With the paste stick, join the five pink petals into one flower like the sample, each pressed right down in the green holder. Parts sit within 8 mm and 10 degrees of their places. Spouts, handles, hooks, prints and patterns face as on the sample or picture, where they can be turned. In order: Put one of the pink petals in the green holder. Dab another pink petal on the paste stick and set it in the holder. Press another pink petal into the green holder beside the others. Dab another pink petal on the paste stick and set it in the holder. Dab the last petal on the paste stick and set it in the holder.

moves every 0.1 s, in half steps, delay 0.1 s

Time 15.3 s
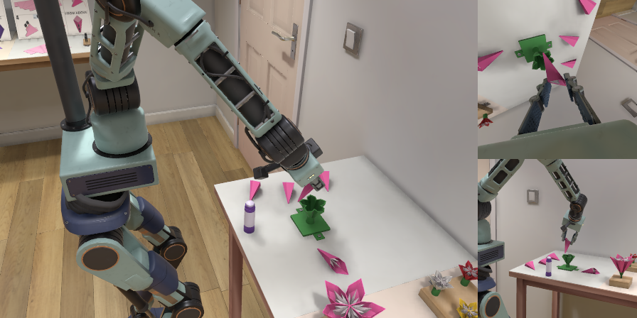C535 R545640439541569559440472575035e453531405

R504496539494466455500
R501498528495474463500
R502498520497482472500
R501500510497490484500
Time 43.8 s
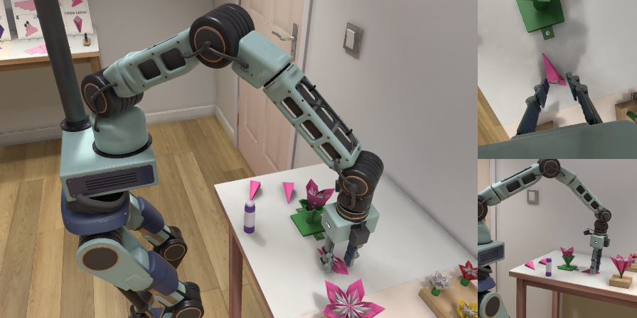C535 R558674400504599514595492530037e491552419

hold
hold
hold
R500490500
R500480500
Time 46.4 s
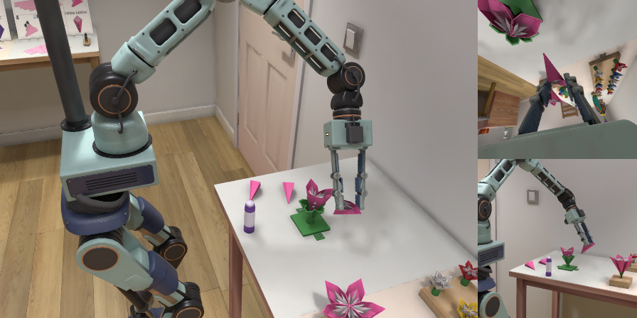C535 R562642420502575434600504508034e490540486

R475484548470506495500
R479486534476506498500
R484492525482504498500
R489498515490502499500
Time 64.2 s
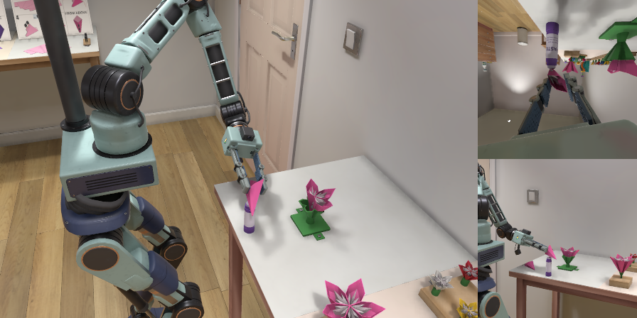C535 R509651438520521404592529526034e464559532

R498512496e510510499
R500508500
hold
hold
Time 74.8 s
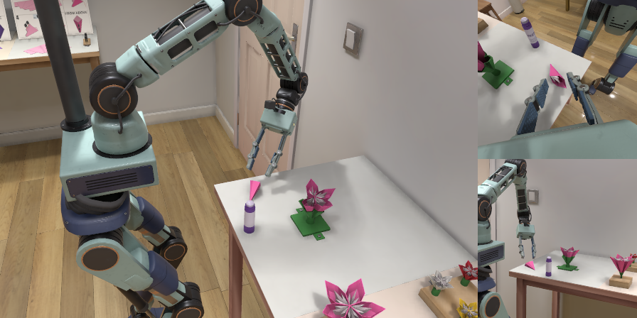C535 R516668481463570438410491543046e499553486

R491528487
R493522489
R495518493
R496512496
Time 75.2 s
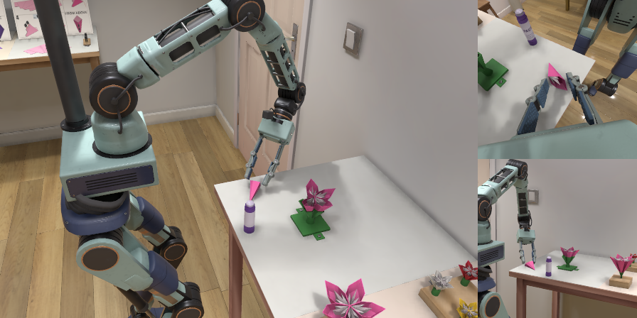C535 R514674479463569438410491543046e500555486

R498508496
hold
hold
R500502500500500500489
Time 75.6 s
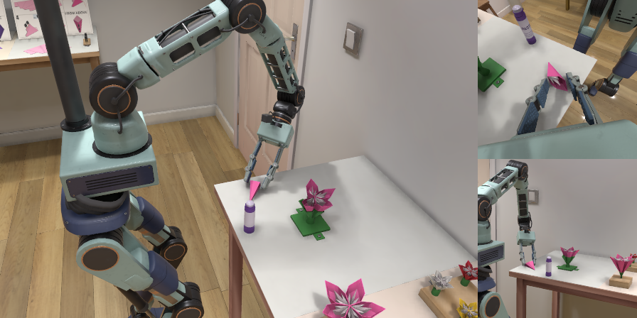C535 R514675478463570438410491543046e501556486

hold
hold
hold
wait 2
R500490500
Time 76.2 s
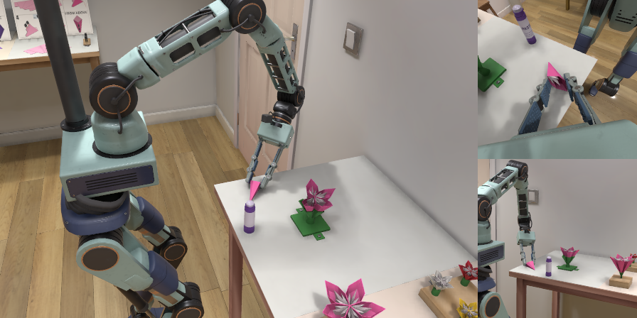C535 R514676478463569438410491543035e501556486

R500480500
R500472500
R498472500
R500482500
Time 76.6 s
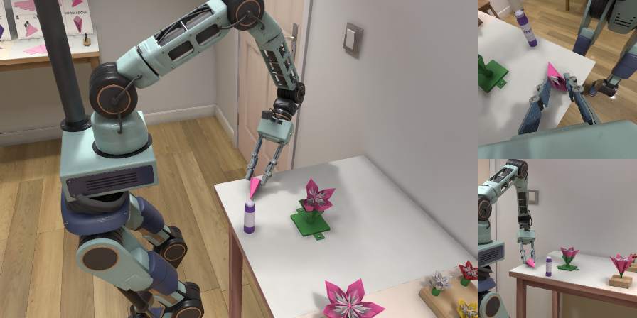C535 R514671478463570438410491543035e499552485

hold
hold
R500500500
R500498500502500500500
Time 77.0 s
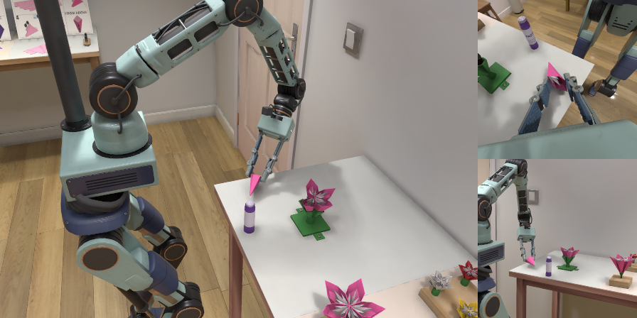C535 R514670478463570438410491543035e498552485

R498494496510500499500
R497486490520498496500
R496478484531496495500e474438433
R494472479539496494500
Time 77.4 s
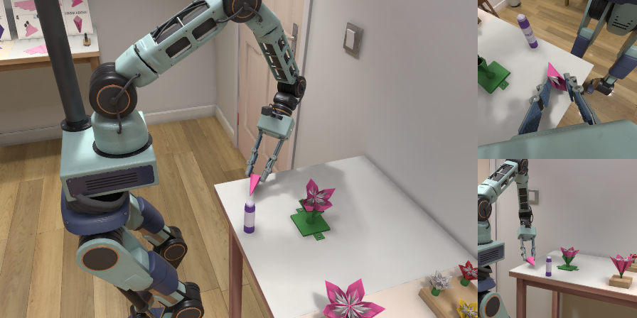C535 R513668477465576446410488541035e495543477

R494468473543496494500
R493464469547496492500
R491464465547494492500
R490464461547494492500
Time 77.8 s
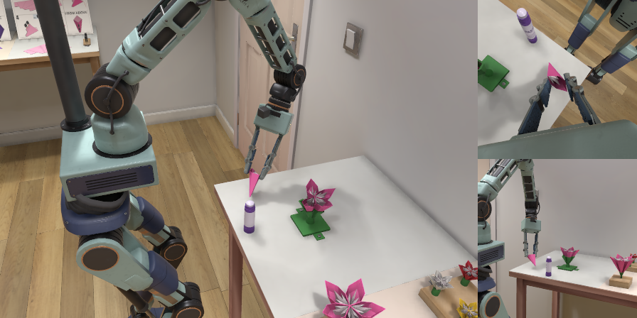C535 R512659470472593476407480531035e482527457

R490462461547494490500
R488462457545494488500
R488464455545494488500
R488466453545494488500
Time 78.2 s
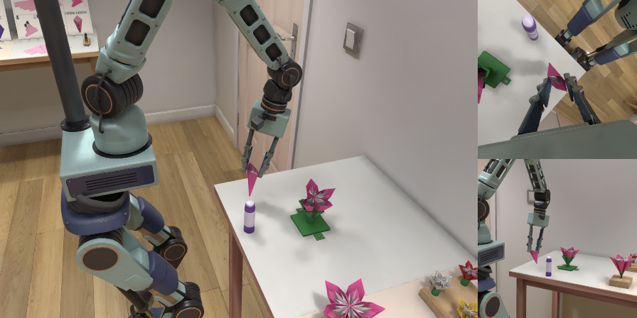C535 R510652462480598505404480521035e464518441

R490468451543492488500
R489468451543492488500
R489472451545494486500
R487474451546494484500
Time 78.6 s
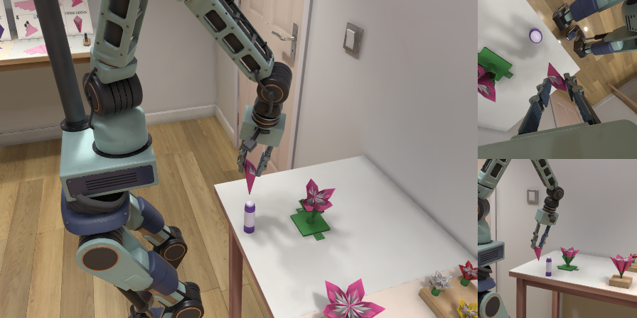C535 R508645451488593536402484509035e452518426

R487476451544494482500e456534408
R489480451544494482500e459546404
R489486451546494482500
R488490455546496480500
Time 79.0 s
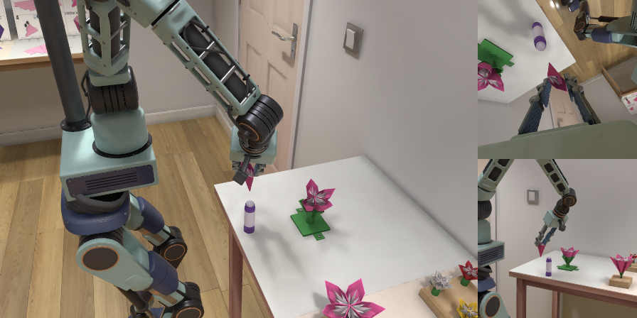C535 R505640440498576564400496502035e443527406

R490496457546496480500
R490502459544496480500
R492510461544498478500
R491514465544500478500
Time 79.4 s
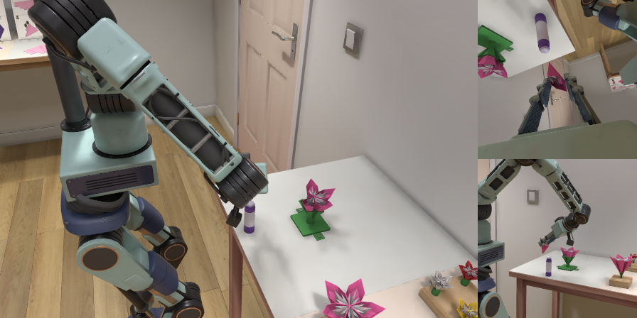C535 R503639431506550586401511500035e436547386

R493518471542500480500
R496520478538500481500
R496520484530500485500
R497516490521500490500
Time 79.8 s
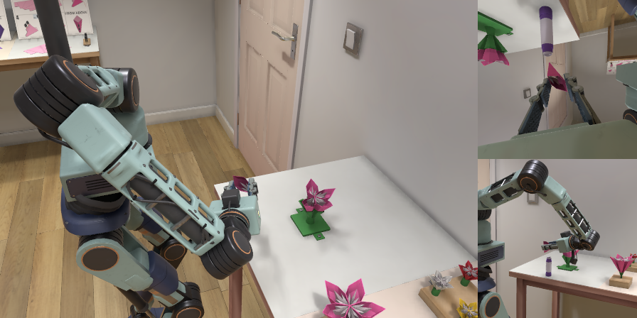C535 R502643425511520597403525506035e433569374

R498510496511502495500
R500506498504502496500
R500500500502500498500
R500500500
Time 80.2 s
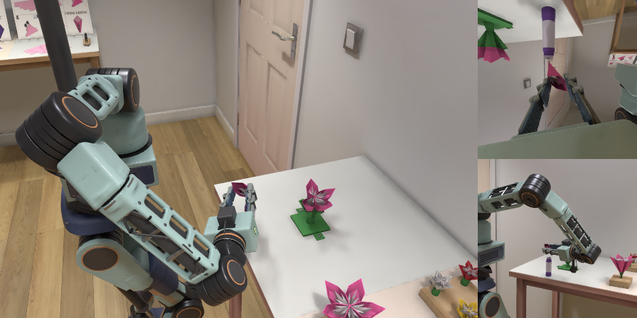C535 R501645423512512598405529508035e432575373

hold
hold
hold
R502508498
R504516496498502500500
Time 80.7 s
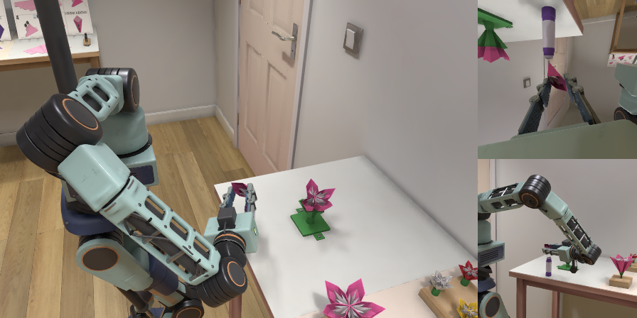C535 R501645423512512599405529508035e433575373

R504520496
R502520498498502500500
R502520498
R502516498
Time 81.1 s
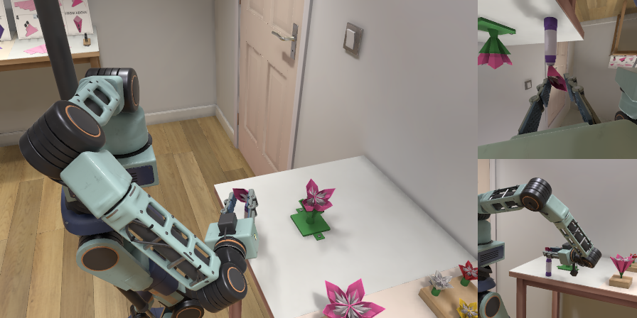C535 R502650423513513598405529509035e433578372

R500510500
R500502502
R502494504
R503490506
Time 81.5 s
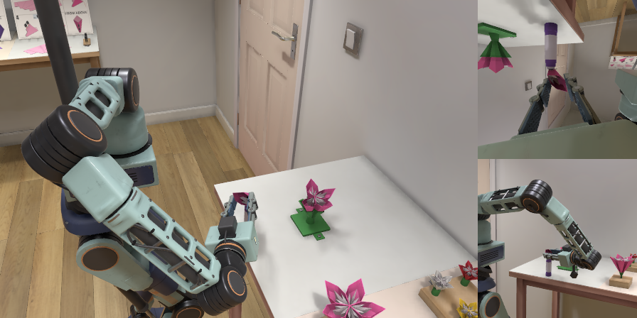C535 R502650423513513598405529509035e433578372

R505498511
R507506515
R505510513
R502512504
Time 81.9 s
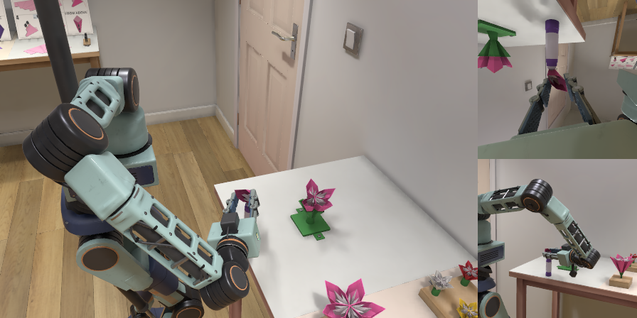C535 R504651426513513598405529509035e434579372

hold
hold
hold
R500496500
R500490500
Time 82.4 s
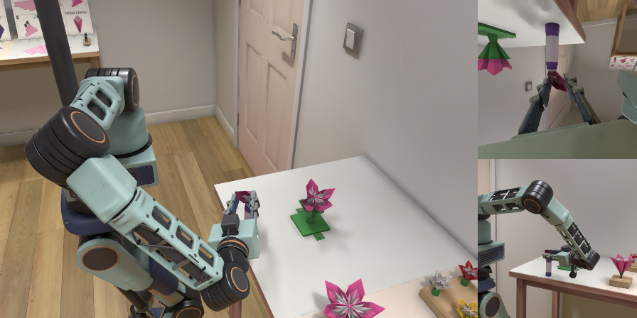C535 R503652426513513598405529509035e434579372

R500484500500500504500
R500480500499500510500
R504476500498498522500
R506472499495498534500
